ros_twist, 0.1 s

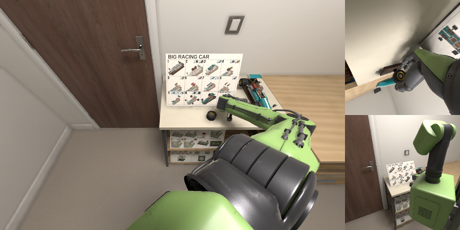R 221 -718 54, -66 -75 1, 56 -50 -66, 52, tips 15 13 124, 24 80 125, 7 80 125, -10 40 66. Base. Head -38 52. Camera 109 -47 607, 48 -38 -79, -61 -79 0

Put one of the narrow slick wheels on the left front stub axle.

twist: {linear: {x: 0.005, y: 0.007, z: -0.001}, angular: {x: 0.00, y: 0.00, z: 0.00}}
gripper: {position: 0.052}
thumb: {thumb_x: 0.000, thumb_y: 0.000, thumb_z: 0.000}
index: {index_x: 0.000, index_y: 0.000, index_z: 0.000}
middle: {middle_x: 0.000, middle_y: 0.000, middle_z: 0.000}
ring: {ring_x: 0.000, ring_y: 0.000, ring_z: 0.000}
cmd_vel: {linear: {x: 0.000, y: 0.000}, angular: {z: 0.00}}
head: {pan: 0.00, tilt: 0.00}
